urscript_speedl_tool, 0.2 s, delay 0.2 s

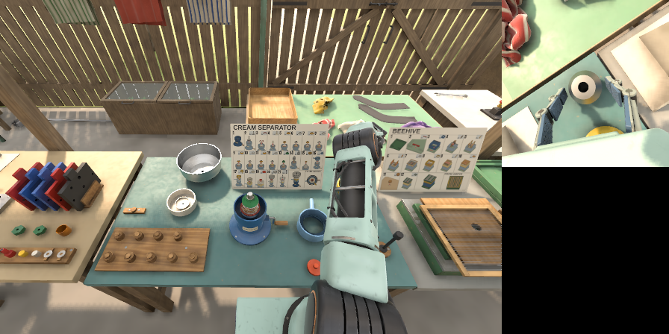R 495 731 727, 14 91 39, 95 0 -33, 89. Base. Camera 766, 0 73 69, 100 0 0

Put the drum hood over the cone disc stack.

speedl(in_tool([0.000, 0.000, 0.000, 0.00, 0.00, 0.00]), a=5)
rq_move(144)
set_base([0.000, 0.000, 0.00])
